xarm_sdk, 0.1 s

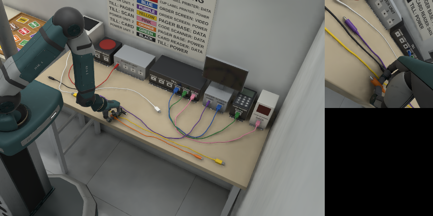R 273 341 850, 23 -6 -97, 25 97 0, 0, tips 18 38 105, 18 58 107, 6 44 64. Base. Camera 849 -483 2039, -26 62 -74, 89 45 6
arm.set_servo_cartesian([273.4, 340.7, 850.0, 179.9, 13.9, 165.3])
arm.set_gripper_position(0)
arm.move_thumb(18.3, 38.1, 104.7)
arm.move_index(18.4, 58.0, 107.3)
arm.move_middle(6.5, 43.5, 64.4)
base.move(0.0, 0.0, 0.0)

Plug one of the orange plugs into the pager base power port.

arm.set_servo_cartesian([274.1, 340.1, 861.8, 179.9, 14.0, 165.3])
arm.move_thumb(19.3, 49.1, 98.1)
arm.move_index(21.4, 44.0, 99.7)
arm.move_middle(6.5, 44.0, 63.3)
